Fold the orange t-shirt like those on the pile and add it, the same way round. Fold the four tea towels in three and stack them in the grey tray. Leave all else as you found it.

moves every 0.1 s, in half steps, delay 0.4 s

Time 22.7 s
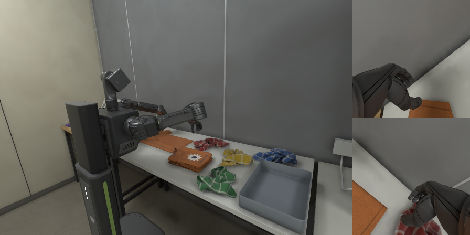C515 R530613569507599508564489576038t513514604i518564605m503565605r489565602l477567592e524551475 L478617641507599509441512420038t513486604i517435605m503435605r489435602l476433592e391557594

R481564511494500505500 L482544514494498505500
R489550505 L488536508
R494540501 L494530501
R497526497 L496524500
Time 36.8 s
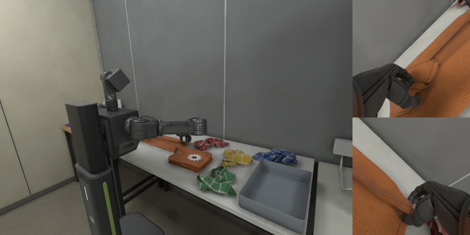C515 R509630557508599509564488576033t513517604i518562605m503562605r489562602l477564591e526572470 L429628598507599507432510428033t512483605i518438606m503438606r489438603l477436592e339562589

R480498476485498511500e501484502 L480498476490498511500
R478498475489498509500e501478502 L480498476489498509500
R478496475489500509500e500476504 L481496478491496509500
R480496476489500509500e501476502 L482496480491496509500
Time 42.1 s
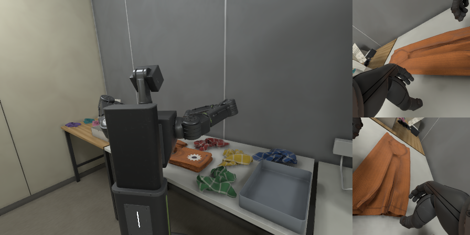C515 R507618554502600493464508593044t512511604i518568605m503568605r489568602l477569591e573552491 L450618539500600492506492400044t512489605i518432606m503432606r489432603l477430592e384539531

R494506507506458504500 L571506488505484502500e617476477
R494514505506460504500 L569514493505484502500e611486475
R494520505504460505500 L570522495505486502500e595516488
R494526505503462503500 L566528497506486499500e576546503
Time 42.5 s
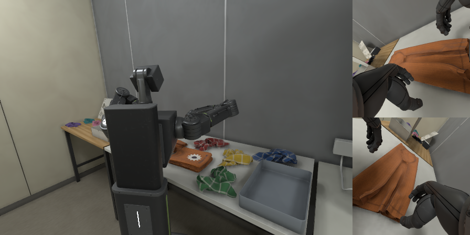C515 R507618556502600496440504580044t512511604i518568605m503568605r489568602l477569591e574553491 L465618536500600496519496402044t512489605i518432606m503432606r489432603l477430592e414528532

R494530505503462503500 L560532497506486499500e560562513
R493532503504460505500 L545534498504484500500e555554506
R495530502504462505500 L534534498504484500500e552540499
R497530499503472503500 L521532497
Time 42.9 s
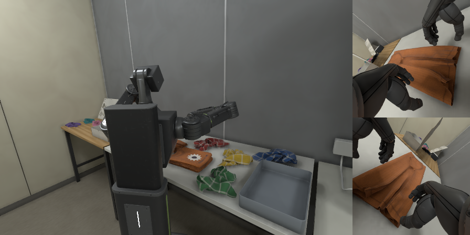C515 R506620557500600499423501564044t512511604i518568605m503568605r489568602l477569591e574557492 L477620535499600499527500404044t512489605i518432606m503432606r489432603l477430592e430529529

R499530498 L512530497
R497530499 L503530497
R497530497 L498530496
R497526497 L498526496
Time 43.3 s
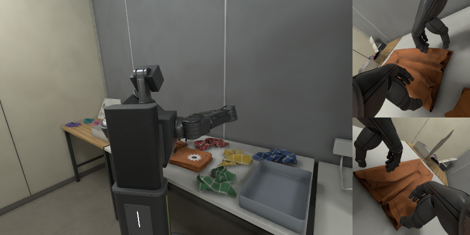C515 R505625558498600500413498548044t512511604i518568605m503568605r489568602l477569591e573562493 L484625535499600501535502406044t512489605i518432606m503432606r489432603l477430592e437535530

R499522498 L499520498
L499512498
hold
hold
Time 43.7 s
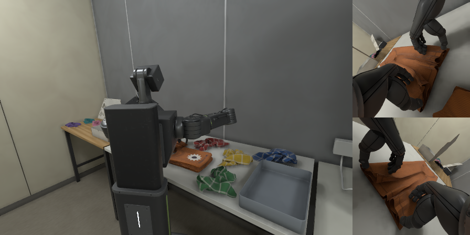C515 R505631558497600501409497542044t512511604i518568605m503568605r489568602l477569591e572567494 L486631535499600502537502407044t512489605i518432606m503432606r489432603l477430592e441540530

Lt501501500i500500499m500500499
Li500501499
Rt500500501m500500501
R499504498t500505500i500495500m500496500r500495500l500494500 Lt501495500i500505500m500505500r500505500l500505500
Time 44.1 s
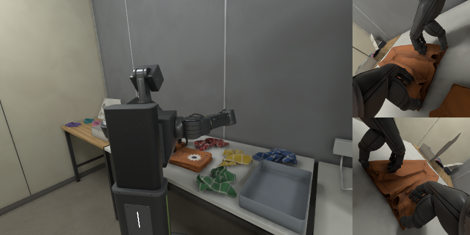C515 R505632558497600501410497542044t513511604i518568605m503568605r489568602l477569591e572567494 L486632535499600502537502407044t512488604i518432606m503432606r489432603l477430592e441540530

Rm500495500 L497506499
Ri500495500m500495500r500495500l500494500 Lr500505500l500505500
Rt500505500i500495500m500495500r500495500l500494500 Li500504500m500504500r500506500l500505500
Ri500495500m500495500r500495500l500494500 Li500504500m500504500r500506500l500505500
Rt500504500i500495500m500495500r500494500l500495500 Lt501495500i500504500m500504500r500506500l500505500
Rt500504500i500495500m500495500r500494500l500495500 Li500504500m500504500r500506499l500505500
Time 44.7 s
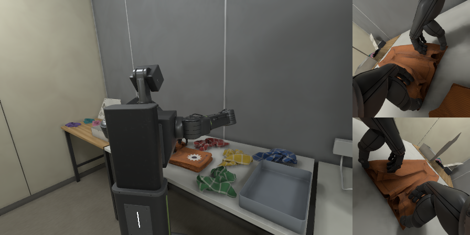C515 R505632558498600501410497543038t512513604i518564605m503564605r489564602l477564591e572567494 L486632534499600502537502407039t512487604i518436605m503436605r489436603l477435592e441541530

Rt500505500i500495500m500495500r500494500l500495500 Li500504500m500504500r500506499l500505500
Ri500495500m500495500r500494500l500495500 Lt501495500i500504500m500504500r500506500l500505500
Rt500505500i500495500m500495500r500494500l500495500 Lt501495500i500504500m500504500r500505500l500505500
Rt501505500i500495500m500495500r500494500l500495500 Lt501494500i500504500m500504500r500505500l500505500
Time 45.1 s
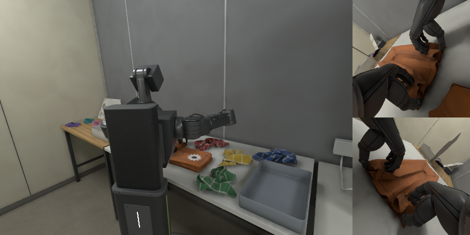C515 R505632558498600501410497543031t512515604i518560605m503559605r489559602l477558592e572567494 L486632534499600502537502407035t512487604i518440605m503440605r489442603l477440592e441541530

Rt501505500i500495500m500495500r500494499l500495500 Li500504500m500504500r500506500l500505500
Rt501506500i500494500m500495500r500494499l500495500 Lt501494500i500504500m500504500r500505500l500505500
Rt500506500i500494500m500495500r500494500l500495500 Lt501494500i500504500m500504500r500506500l500505500
Rt500506500i500494500m500495500r500495500l500495500 Lt501494500i500504500m500504500r500506500l500505500
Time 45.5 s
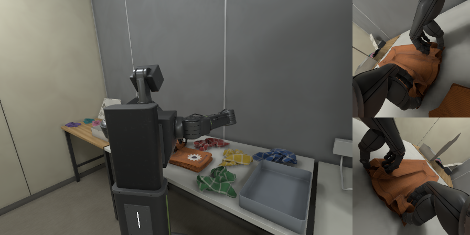C515 R505632558497600501410497542022t512519604i518554605m503553605r489552603l477552592e572567494 L486632534499600502537502407028t512485604i518444605m503445605r489449602l477446592e441541530

Rt500507500i500493500m500495500r500494500l501495500 Lt501493500i500505500m500504500r500506500l501505500
Rt500507500i500493499m500495500r500494499l501495500 Lt501493500i500505500m500504500r501505499l501505500
Rt500508500i500493498m500494500 Lt501492500i500505500m500504500l501505500
Rt500504499m500494499 Lt500497500i500506500m500504500
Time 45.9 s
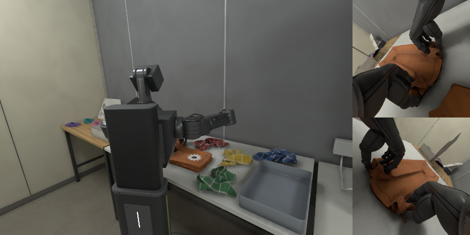C515 R505632558497600501410497542012t513523605i518548606m503547605r489545602l476546592e572567494 L486632535499600502537502407021t512482604i518449605m503449605r489455602l476452592e441541530

Rt501513496i499493497m500497498 Li500506499m500505500r500502500l500502500
Rt501521494i498489496m501495497 Li500506498m500505500
Rt502526490i497487494m501493496 Li500505498m500505500
Rt502526491m501493497 L497508499t501494499i500501500m500502500
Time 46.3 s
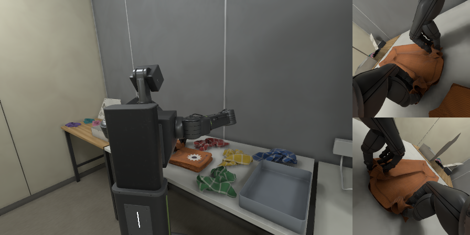C515 R505632558497600501410497543004t513526606i519542606m503543606r489540602l477540592e572567494 L486632534499600502537502407012t512478605i518454606m503454605r489460602l477458592e441540530

Lt501487497i499502499m500501498
Lt502480495i499506498m501503498
Lt502477493i499509496m501505497
R497508499 L496508502
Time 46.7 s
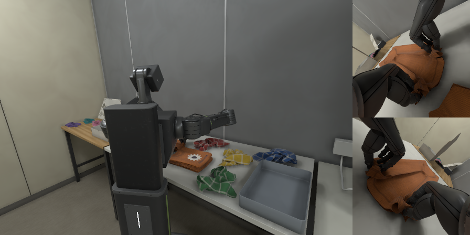C515 R505632558497600501410497542002t513527606i520541605m503542606r489539602l477539592e572567494 L486632535499600502537502407007t512479605i518460605m503459606r489462602l477460592e441540530

R494508501 L495508504
R492508501 L494508507e497510503
R490508502 L492508508i498510496e495510504
R491508504i496489495 L493508510e495510504
R489508505 L493508510t502479493m500506498e495508504
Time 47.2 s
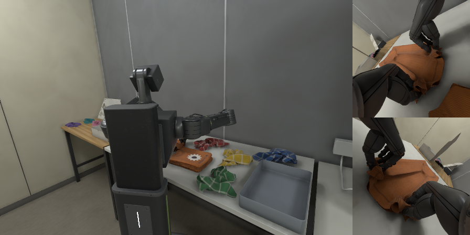C515 R505632558497600501410497543002t513527606i521541605m503542606r489539602l477539592e572567494 L486632535499600502537502407003t513474605i519459605m504458605r489461603l477460592e441541530

R489508505 L493508510t502478493i498510496m500507498e494512507
R489506505i501487495 L493508510
R490508502 L493508510i498511495
R490508502 L491508510t502477492m500506497
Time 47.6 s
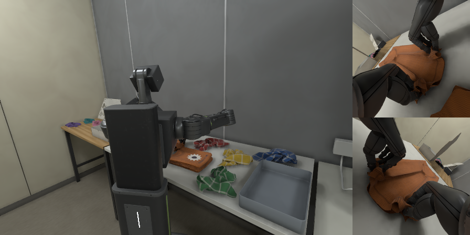C515 R504632558498600501410497543002t512528606i515542605m503542606r489539602l477539592e571568495 L486632536499600502537502407003t513475605i518460605m504459605r489461603l477460592e440541531

R490508502 L491508510
R490508502 L491508510
R489508505 L493508510m501506497
R489508505 L493508510t502476492
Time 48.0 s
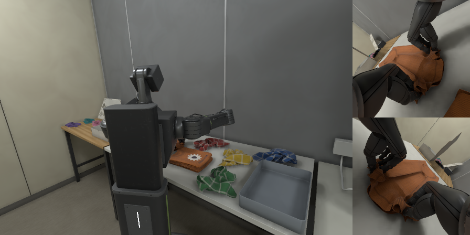C515 R503632559498600501410497542001t513527606i519540605m503542606r489539602l477539592e570567496 L485632537499600502537502407003t513475605i518460605m504460606r489461603l477460592e439542532

L493508510
R494508501 L494508507
R496508500
hold
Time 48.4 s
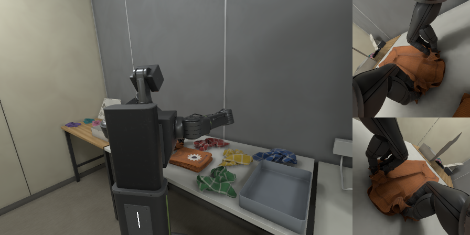C515 R501632560498600501410497543001t513527606i520539605m503542606r489539602l477539592e569567497 L485632538499600502537502407003t512475605i518460605m502460606r489461603l477460592e437542532

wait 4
R496498500 L495500502
R495488502499500498500e494488507 L493490503500498500500
R492474506e494482507 L489476505
R490462507499500498500e494476507 L486462504497498499500m502507497
R489452505499500498500e495474509 L486454502497498499500
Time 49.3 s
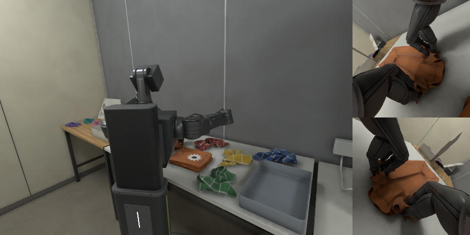C515 R501632560498600501410497543001t513527606i520539605m503542606r489539602l477539592e569568497 L484632539499600502537502407003t512475605i518459605m502460606r489461603l477460592e437542532

R489448505498500496500 L486450502497498499500e476458491
R489448509 L483448505497498499500e479444483
R486446513498502496500 L480446509497498499500e482432475
R483444516498502496500 L476444511497498499500e477430473
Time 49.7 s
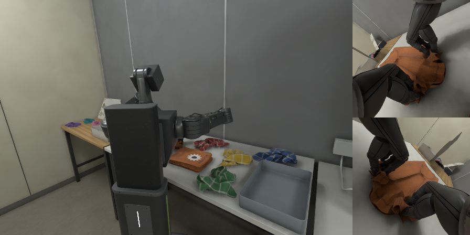C515 R500628561499600501409498542001t513527606i520539605m503542606r489539602l477539592e568564498 L483628540499600501538501407002t513474605i518459605m504459607r489461603l477460592e434538532

R482442519498502496500 L473442512497498497500e467438475
R479440522498502496500 L471440513497498497500
R477442523498502496500 L470440516495498498500
R474440525498502495500 L469440518495498498500
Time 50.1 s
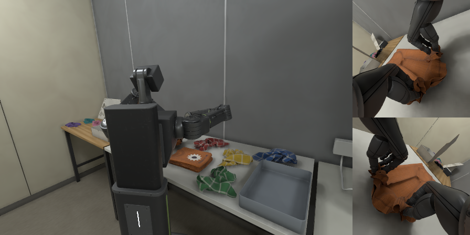C515 R498620563500600500410500543001t513527606i520539605m503542606r489539602l477539592e566559500 L480620541500600500539500408002t513474605i518459605m505459607r489462603l477460592e431528529

R471440528498504495500 L466440522495498498500
R468438532498504495500 L463440525495498498500
R466440533498504495500 L460442529495500498500
R469446529498504495500 L463448525495500498500e448472482
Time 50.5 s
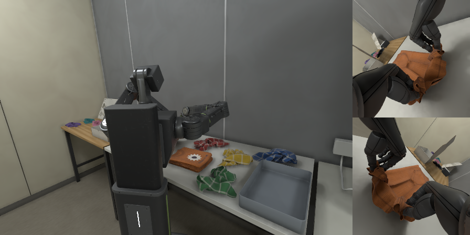C515 R495611566502600499410503544001t513527606i520539605m503542606r489539602l477539592e562555503 L476611543501600497540497408002t513474605i518459605m505459607r489462603l477460592e423521526

R473456523498504495500 L470456522495500498500e465468476
R482472514 L482472513e484474479
R492484506501502497500 L492484506
hold
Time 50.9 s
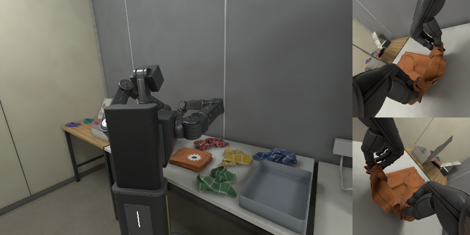C515 R490601572505600497411506546001t513527606i520539605m503542606r489539602l477539592e555550507 L470601548503600494540494409002t513474605i518459605m505459607r489462603l477460592e412517524

hold
hold
hold
hold
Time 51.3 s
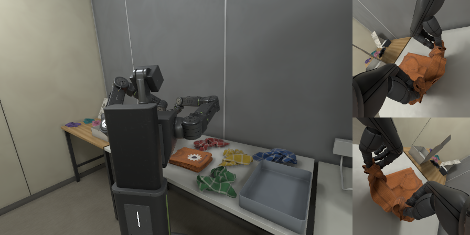C515 R488597574507600496412509547001t513527606i520539605m503542606r489539602l477539592e552548509 L467597550503600492540492409002t513474605i518459605m505459607r489462603l477460592e410513522

L498500496
L497500497
hold
hold
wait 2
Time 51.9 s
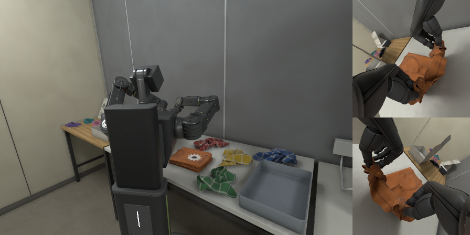C515 R488597574508600496412509547001t513527606i520539605m503542606r489539602l477539592e552548509 L467597550503600492540492409002t513474605i518459605m505459607r489462603l477460592e410513521

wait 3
B504505500
B511515500
B519528500
B527539500
B532546500
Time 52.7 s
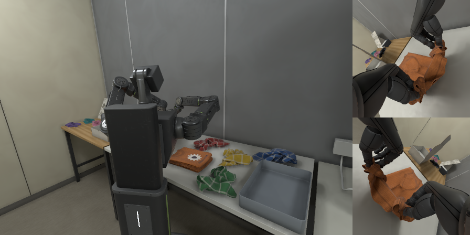C515 R488597574507600496412508547001t513527606i520539605m503542606r489539602l477539592e551548509 L467597550503600492540492409002t513474605i518459605m505459607r489462603l477460592e409513522

B535549499
B535549499
B532545499
B526538500
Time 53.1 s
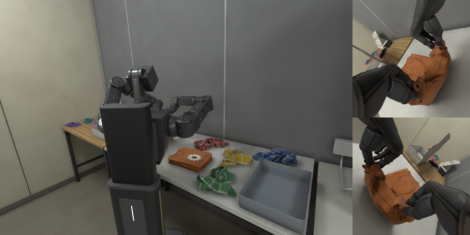C515 R477597585508600496412508547001t513527606i520539605m503542606r489539602l477539592e543549518 L456597561503600492540492409002t513474605i518459605m505459607r489462603l477460592e401513531

B519528500
B511515500
hold
hold
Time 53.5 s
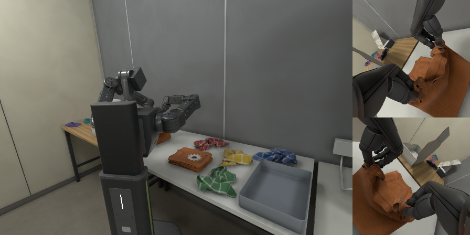C515 R459597605508600496412509547001t513527606i520539605m503542606r489539602l477539592e523548538 L438597581504600492540491409002t513474605i518459605m505459607r489462603l477460592e381513552

hold
hold
hold
hold
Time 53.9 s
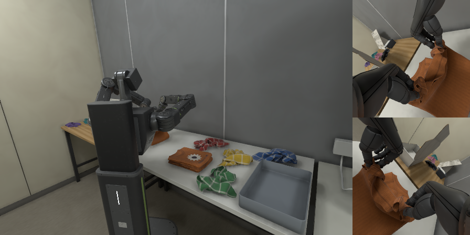C515 R456597608508600496412509547001t513527606i520539605m503542606r489539602l477539592e520548542 L435597584503600492540491409002t513474605i518459605m505459607r489462603l477460592e378513555

hold
hold
hold
hold
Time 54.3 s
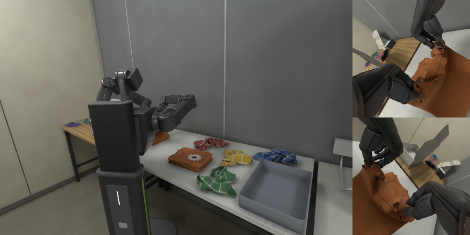C515 R456597608508600496412509547001t513527606i520539605m503542606r489539602l477539592e520548542 L435597584503600492540491409002t513474605i518459605m505459607r489462603l477460592e378513555

hold
R489512505498502495500 L488512508495498498500
R478526514493504490500 L476526515489498496500
R463544525492506486500 L462544528486496493500
R455554531491508484500 L454556534483496492500
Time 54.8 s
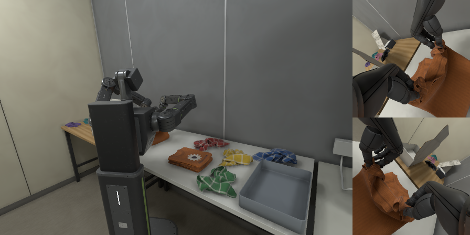C515 R456597608508600496412509547001t513527606i520539605m503542606r489539602l477539592e520548542 L435597583503600492540492409002t513474605i518459605m505459607r489462603l477460592e378513555

R455560531493508484500 L452560535483496490500
R458562528493508484500 L455562531483496490500
R464560523491508484500 L461560526483496492500
R471560517491508484500 L470560520483496492500
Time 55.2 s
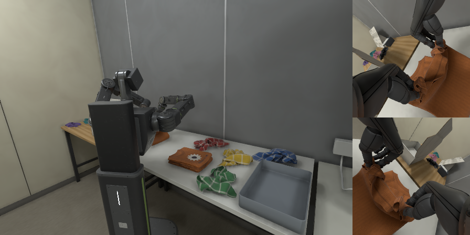C515 R454600610511599493414513548001t513527606i520539605m503542606r489539602l477539592e515549545 L433600585505599488541487410002t513474605i518459605m505459607r489462603l477460592e375516557

R476558515491506484500 L475558518486496493500e468562527
R480558513492506486500 L479558516486496493500e468564525
R482556513492506486500 L480556513486496493500e467568524
R483552510492506486500 L482554513485496491500e470568520
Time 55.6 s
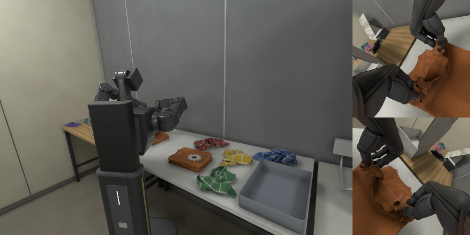C515 R446611615521597486418525551001t513527606i520539604m503542606r489539602l477539592e499555551 L425611591511597477542475413002t513474605i518459605m505459607r489462603l477460592e366525563

R486544508492506486500 L484546509485496491500e472560515
R489536505492506486500 L488536508486496493500
R494522501495504489500 L493522503
L498510501495500498500
